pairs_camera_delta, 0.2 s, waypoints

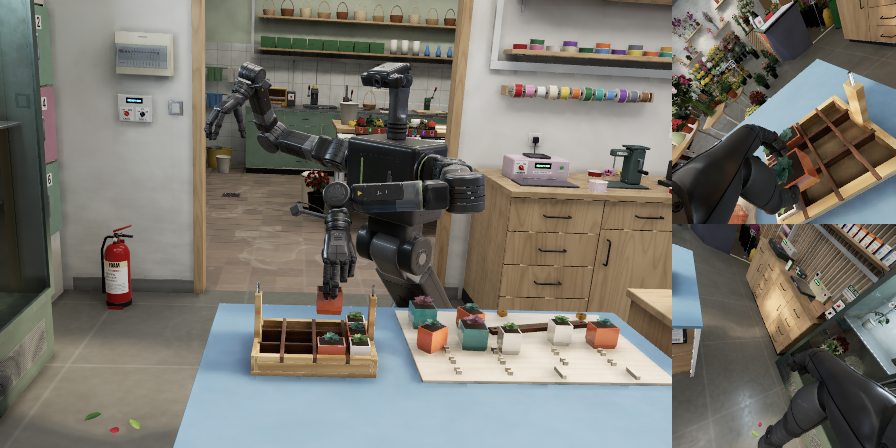R -352 -289 1990, -5 97 25, -71 14 -69, 96, tips 15 -12 123, 21 106 124, 4 106 125, -13 107 122, -28 104 102. L -14 154 1427, -5 97 25, -5 -25 97, 40, tips 15 -18 124, 24 -73 125, 7 -74 125, -10 -42 58, -22 -41 52. Base. Camera 657, 5 -97 -26

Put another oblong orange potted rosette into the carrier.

R: position x=+0 y=+1 z=+0 rotation rx=+0.1 ry=+0.0 rz=+0.0 | L: position x=-2 y=+21 z=+16 rotation rx=+0.4 ry=+0.2 rz=+0.1 grip=-15 thumb thumb_x=+0 thumb_y=-8 thumb_z=-1 index index_x=+0 index_y=+4 index_z=-1 middle middle_x=+0 middle_y=+3 middle_z=-1 ring ring_x=+0 ring_y=+0 ring_z=+0 little little_x=+0 little_y=+0 little_z=+0
